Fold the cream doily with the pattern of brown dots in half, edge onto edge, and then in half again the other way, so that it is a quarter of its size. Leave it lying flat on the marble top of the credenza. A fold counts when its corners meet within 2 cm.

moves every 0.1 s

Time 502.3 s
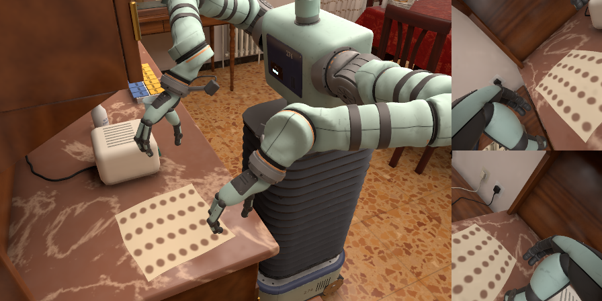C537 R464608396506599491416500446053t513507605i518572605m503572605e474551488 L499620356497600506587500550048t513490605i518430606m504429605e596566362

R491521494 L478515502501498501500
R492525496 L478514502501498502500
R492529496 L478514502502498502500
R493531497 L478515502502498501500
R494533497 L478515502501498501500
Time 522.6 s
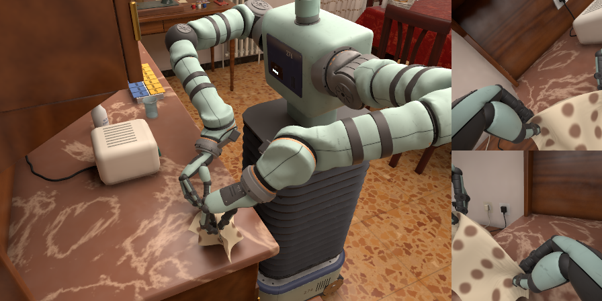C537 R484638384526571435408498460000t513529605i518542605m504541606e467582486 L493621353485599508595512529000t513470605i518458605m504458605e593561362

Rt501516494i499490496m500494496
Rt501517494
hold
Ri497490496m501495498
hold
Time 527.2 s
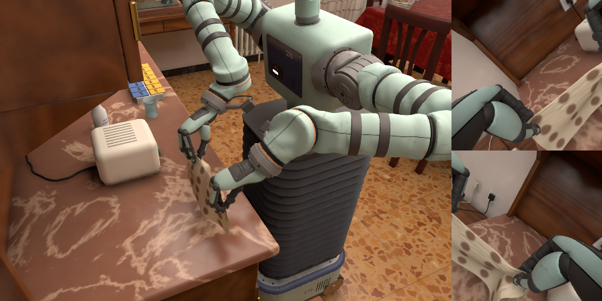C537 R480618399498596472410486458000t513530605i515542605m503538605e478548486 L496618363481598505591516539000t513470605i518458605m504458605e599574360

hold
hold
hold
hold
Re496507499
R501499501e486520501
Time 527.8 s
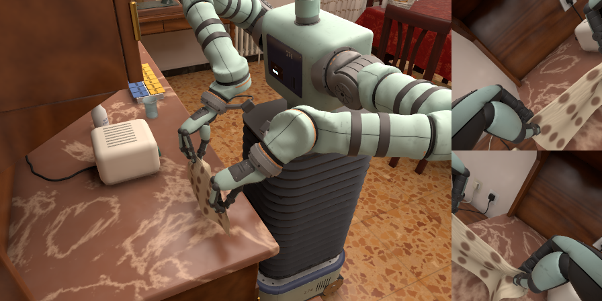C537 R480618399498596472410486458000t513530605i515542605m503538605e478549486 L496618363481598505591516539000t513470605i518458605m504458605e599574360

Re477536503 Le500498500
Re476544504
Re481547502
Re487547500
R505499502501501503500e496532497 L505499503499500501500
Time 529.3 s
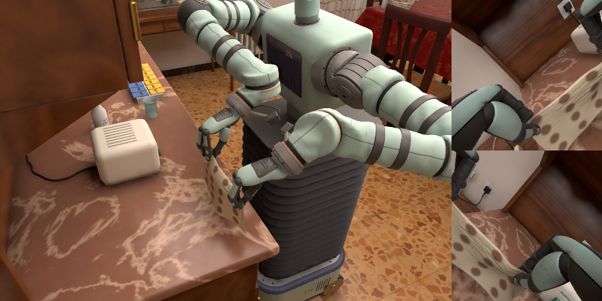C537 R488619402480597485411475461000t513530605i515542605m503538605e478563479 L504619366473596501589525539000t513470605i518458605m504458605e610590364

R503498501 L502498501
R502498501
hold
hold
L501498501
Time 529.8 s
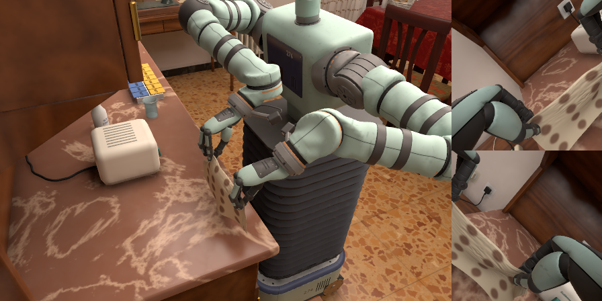C537 R489618402480597485411475461000t513530605i515542605m503538605e479563479 L504619366473596501589525539000t513470605i518458605m504458605e610590364

hold
hold
R495505499501500498500 L495505500501500497500
R487513496503500494500e497509499 L487513497502500494500e481482490
R482516494503500492500e496508501 L482516494503501492500
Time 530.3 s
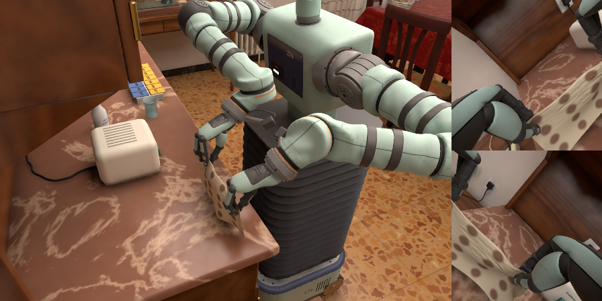C537 R486623400485598488410482461000t513530605i515542605m503538605e478565479 L501623365479598504590518539000t513470605i518458605m504458605e606586362

R481513493503500491500e496508501 L481513493504501492500
R481511494503500492500e497507501 L483509490503499492500e473492491
R479513493504500491500e498511499 L481512489504498491500e469530489
R476518490505500488500e498521497 L475519491505500489500e459541488
R474522489505500487500 L473522491505501488500
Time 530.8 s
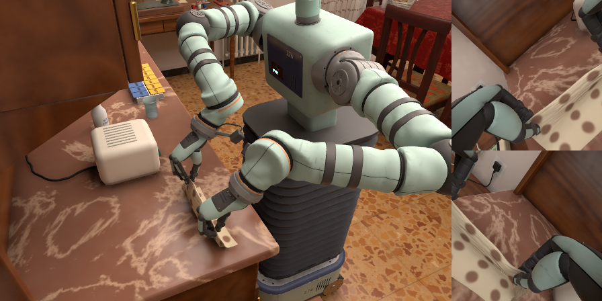C537 R474632395505600496408503461000t513531605i515542605m503538605e476571479 L490632359497599512592498540000t513470605i518458605m504458605e589588356

R474522491504500488500 L474521492505501488500
R478519493504500490500 L478518494504500490500
R483515494503500492500 L482514496503500491500
R491509497502500494500 L490508497502500494500
R497503500 L497502500
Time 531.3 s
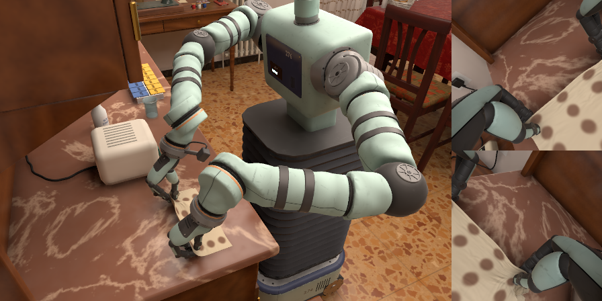C537 R465641391521598503410521462000t513531605i515542605m503538605e480582475 L480641356514597519590480539000t513470605i518458605m504458605e570599355

hold
hold
hold
hold
L500498501
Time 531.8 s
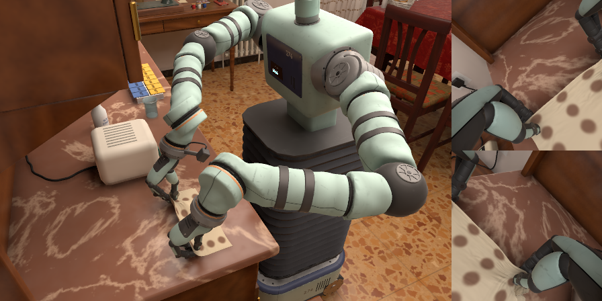C537 R465641391521598502410520461000t513531605i515542605m503538605e481583474 L480641356513597519590480539000t513470605i518458605m504458605e570599355

R500499503 L499498501
R499499503 L499498501
hold
R501498502
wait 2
R500497502 L500498501
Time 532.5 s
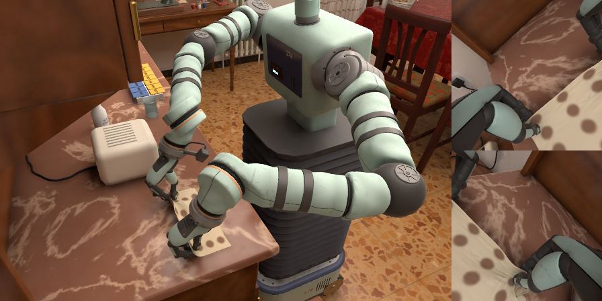C537 R464641391521598502410520461000t513531605i515542605m503538605e480583475 L480641356513597519590480539000t513470605i518458605m504458605e569599355

R499496501t500509497i501495498m500503500
R496495500498500503500t500495499i502511501m500513501 L500497501
R494494499497499507500t499485500i502519501m500521501 L500497501
R492496499497500508500t499483500i502521499m500517500
R491499498496500509500i501513499m500514499
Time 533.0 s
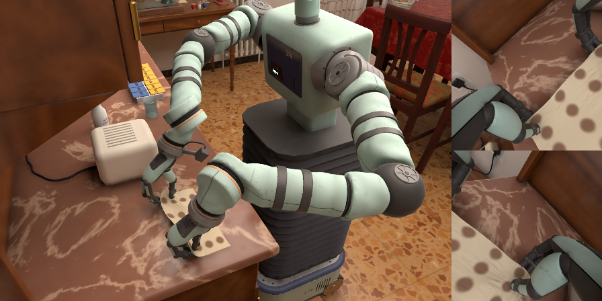C537 R461640390513599499409512461025t513520605i517558606m503556606e480582475 L480641356513597519590480539000t513470605i518458605m504458605e569599355

R492501498495500511500t500495499 L500497501
R493499498494500513500t500499500
R496491500494500513500 L502498497
R500481503495499512500 L505499492
R504469509496496507500 L509499485
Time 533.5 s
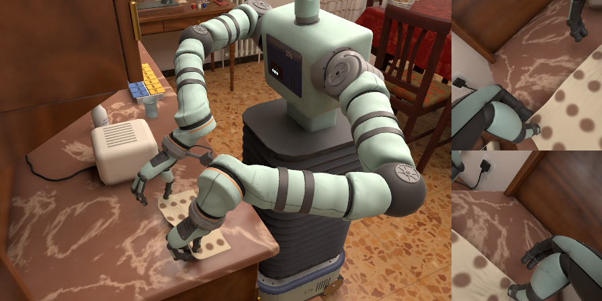C537 R457637389491599489409487460036t513515604i518563605m503564605e478578476 L480641354513597519590480539000t513470605i518458605m504458605e570599355

R508462516498492502500 L512499479
R513461525499490499500e475471528 L513499474
R515465528500490499500 L514499473
R510478519500493499500 L509499484
R504491508 L504498495
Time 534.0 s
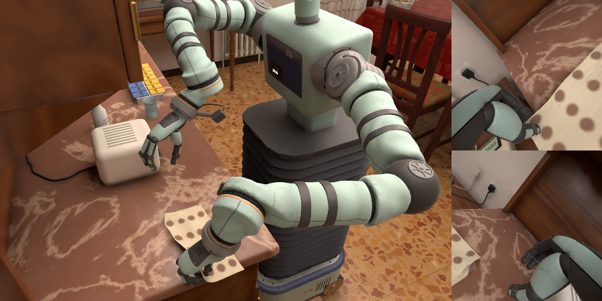C537 R463620399491598485417484447036t513515605i518564605m503564605e467564489 L486641341513597519590480539000t513470605i518458605m504458605e574597355

hold
hold
R507491515502493500500 L499497501t501485495i499509496
R515483529503486501500 L498495501t500493498i500500499m499496500
R519481537504484501500 L497493501498500503500t500510500i500481502m499487500
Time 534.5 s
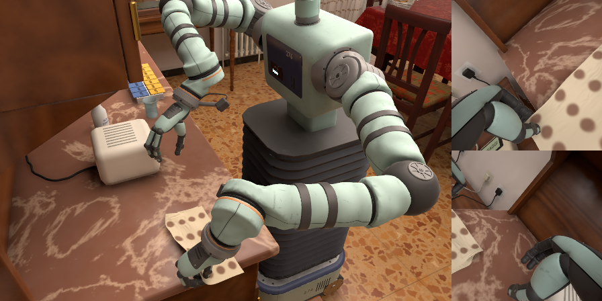C537 R466616404492599486423485438036t513515605i518564605m503564605e464560495 L486641340513597519590480539000t513469605i518457606m504457605e574597355

R520484540505483500500 L495494500497500506500t500522500i500474500m499473500
R521488541505483500500 L492497497496500508500t500523500i499479499m500477500
R520492540504484500500 L490499496496500510500i499486499m500485500
R513496526503490500500 L491501497495500511500i500494499
R505498510 L493500498494500513500m500498500
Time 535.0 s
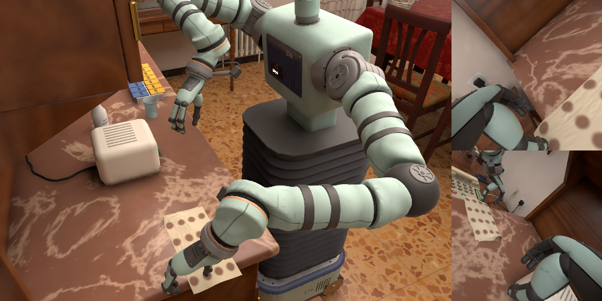C537 R475611423494599491443489419036t513515605i518564605m503564605e458553511 L481640339498599512592497540048t513491604i518430606m503430606e576600356

L496491499494500513500
L499482500494501512500
L502483500493506510500
L505489499491512507500e510504502
L508492497490515506500e511506503
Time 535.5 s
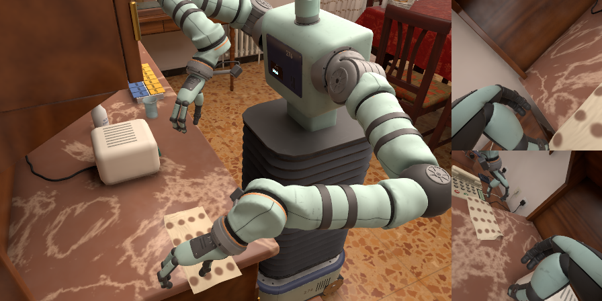C537 R475611424494599492443490419036t513515605i518564605m503564605e458553512 L480635337479598501593520530050t513492604i518430605m503430606e583601357

L510493494490515506500e512506503
L512495493491515505500
L513496493491515505500
L512496495491515506500
L512498497492515507500
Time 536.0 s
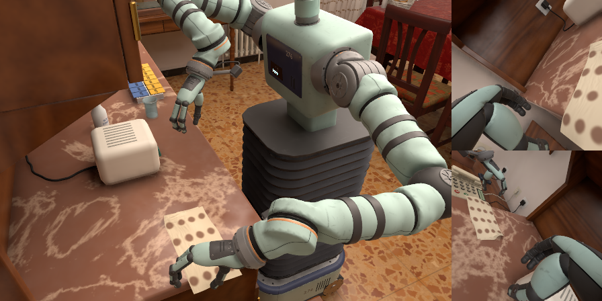C537 R475611423494599492443490419036t513515605i518564605m503564605e458553512 L485632333467594492594533498050t513492604i518430605m503430606e590605359

L512499498495515509500
L511501499499516510500
L511503499501516510500
L511503499500516510500
L512504500500516510500
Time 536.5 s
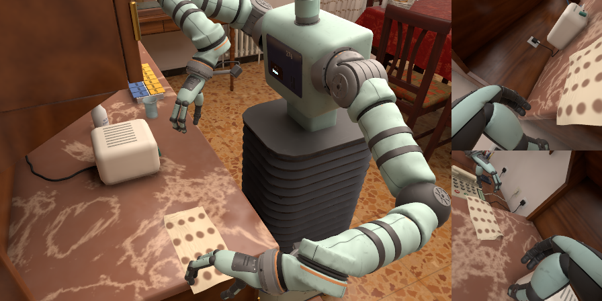C537 R475611423494599492443490419036t513515605i518564605m503564605e458553512 L491634331449586501582549470050t513492604i518430605m503430606e590618363

L512505501501516510500
L511506501501516510500
L511506502501515510500e480511503
L510506502501515510500e475513504
L509508503501515511500e470512504
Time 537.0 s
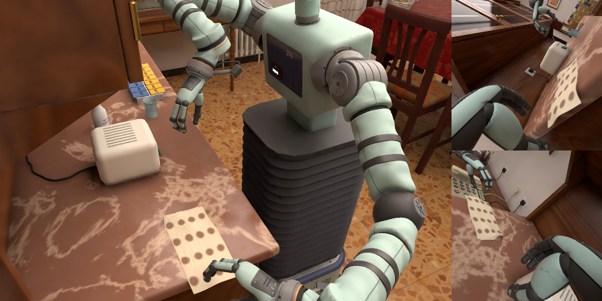C537 R475611424494599492443490419036t513515605i518564605m503564605e458553512 L497637332435574520558564450050t513492604i518430605m503430606e581626366

L507511505502514512500e469511505
L506512507502512512500e469508505
L505514509503512513500e467505505
L504514510503511512500e460502505
L502510508502507507500e470501504
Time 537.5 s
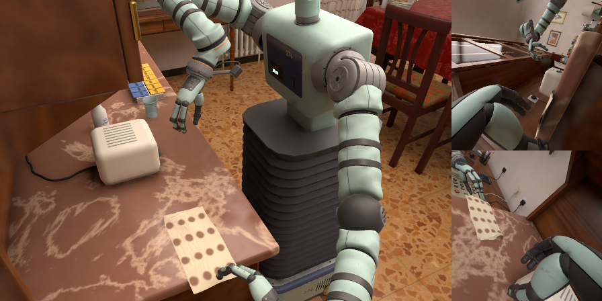C537 R475611424494599492443490419036t513515605i518564605m503564605e458553512 L499644335426555539527578443050t513492604i518430605m503430606e564631369

Le486498501
hold
hold
hold
hold
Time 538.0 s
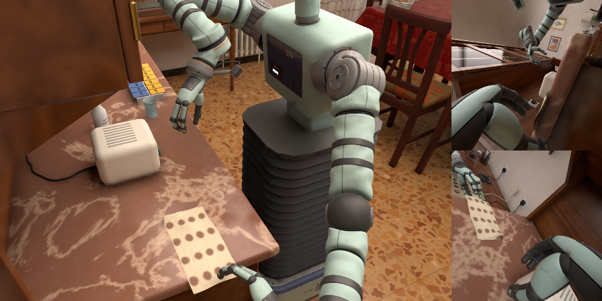C537 R475611424494599492443490419036t513515605i518564605m503564605e458553512 L499646336426553541525578443050t513492604i518430605m503430606e561631370

hold
L501497502
hold
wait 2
L498499514500498500500
L496500526500495500500
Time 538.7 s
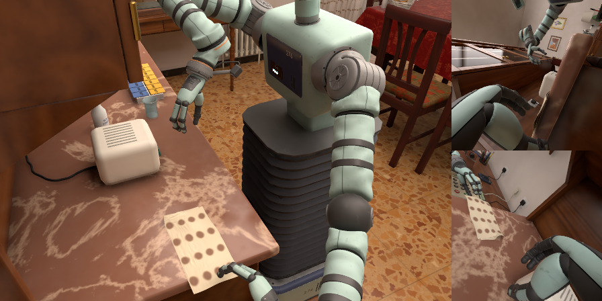C537 R475611423494600492443490419036t513515605i518564605m503564605e458553512 L499646338426554541526578443050t513492604i518430605m503430606e562634372

L494499527
L493498522
L494498515
L496497509
L499498505
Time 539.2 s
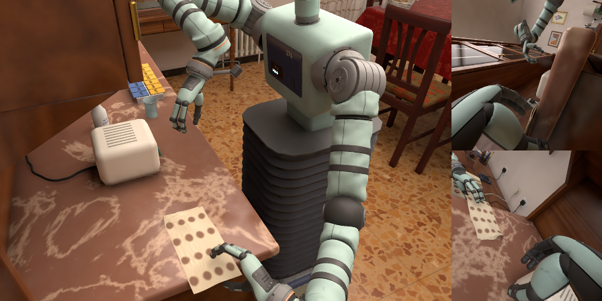C537 R475611424494599492443490419036t513515605i518564605m503564605e458553512 L496646348425554538528578444050t513492604i518430605m503430606e564644381

hold
hold
hold
L501497501t500496500i500503500m500503499
L501496500t500494500i500506500m500505499
L501496499t500494500m500505500
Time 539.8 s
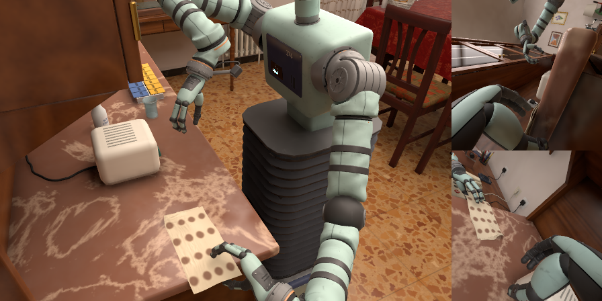C537 R475611424494599492443490419036t513515605i518564605m503564605e458553512 L496645348424553538527578444045t513489604i518433605m503432605e564644381

L501497499t500495500i500505500m500504500
L502497499t500496500i500505500m500504500
L502496500t500496500m500505500
L502496500i500504500
L501496499t500496500i500504500m500504500
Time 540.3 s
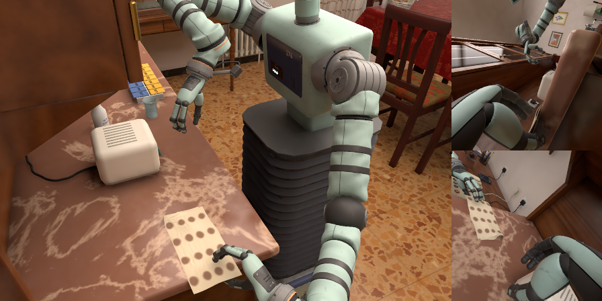C537 R475611424494599492443490419036t513515605i518564605m503564605e458553512 L496644347424553538527578444031t513483604i518440605m503439605e565643380

L501497499i500504500m500505500
L502497500t499496500i500504500
L502496500t499496500i500504500m500504500
L502496499t500496500i500504500m500505500
L501496499t500496500i500504500
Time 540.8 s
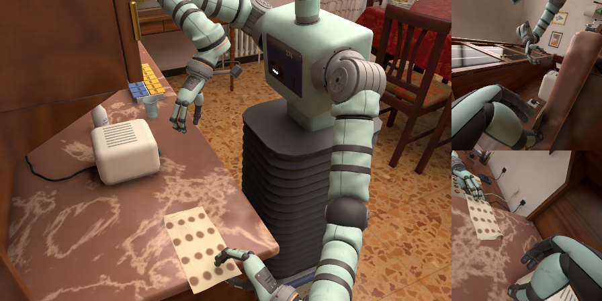C537 R475611424494599492443490419036t513515605i518564605m503564605e458553512 L497644346424553538527578444020t513478604i518446605m503446605e565642379

L501497500t500496500i500504500m500505500
L501497500t500496500i500504500m500505500
L502496499t500496500i500505500m500505500
L502496499t500496500i500505500m500505500
L502497500t500496500i500505500m500505500
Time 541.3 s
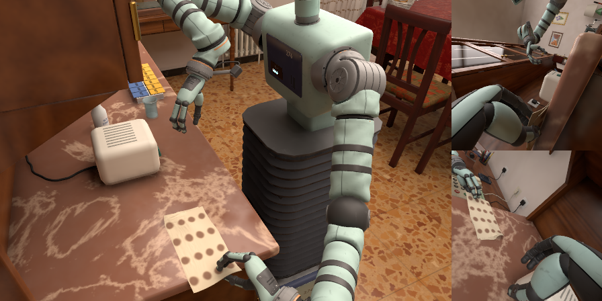C537 R475611424494599492443490419036t513515605i518564605m503564605e458553512 L497643345424553538527579444007t513472604i518453605m503453605e565641378

L501497501t500496500i500505500m500505500
Lt500496500i500505500m500505500
Lt500495500i500506499m500505500
Lt500494500i500506498m500505500
Lt500494499i499504498m500503499
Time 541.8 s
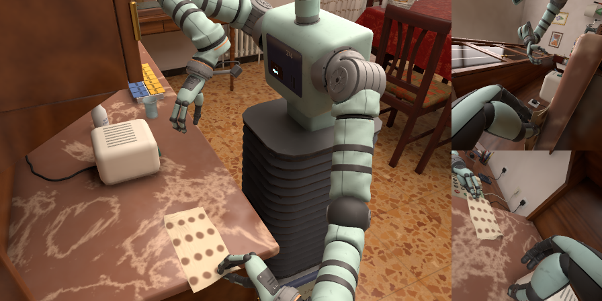C537 R475611424494599492443490419036t513515605i518564605m503564605e458553512 L498642345424553538527579444000t513471606i519457606m503459607e565641378

Lt500491497i499506498m501504498
Lt501486496i498509497m501505497
Lt501484495i498511496m501507497
hold
Li499511496
hold
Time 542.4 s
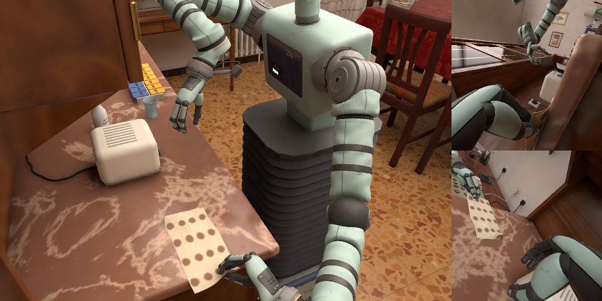C537 R475611424494599492443490419036t513515605i518564605m503564605e458553512 L498642345424553538527579444000t512470606i517457606m504459607e565641378

L500497502498500500500
L498489505493500497500
L497480509487500494500e499501501
L496477512484500492500
L494478514484500492500
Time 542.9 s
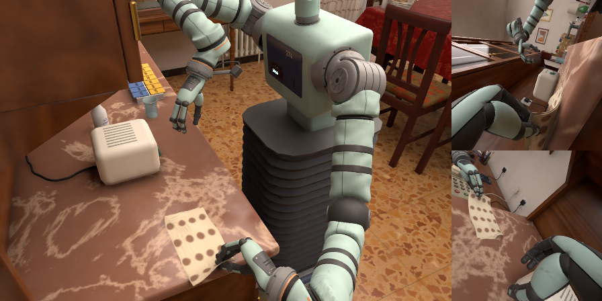C537 R475611423494600492443490419036t513515605i518564605m503564605e458553512 L496637347429565528533566432000t512470606i517458605m504459607e566642378

L493480517484500493500
L492483518484500493500
L492486519484500492500
L491488520484500493500
L491490521485500493500e492498499
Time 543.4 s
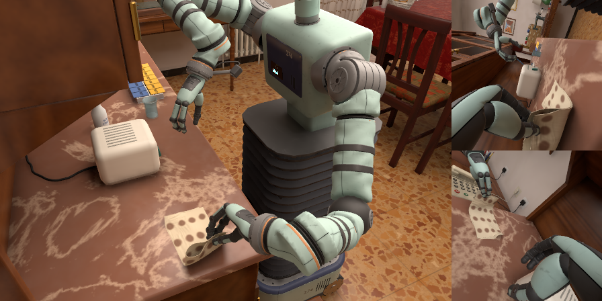C537 R475611424494600492443490419036t513515605i518564605m503564605e458553512 L492629356440580505541536416000t512470606i517458605m504459607e566641377

L491492521485500492500e491498499
L490495521484501492500
L490497521484501493500
L491500521484500493500
L491502522484500492500
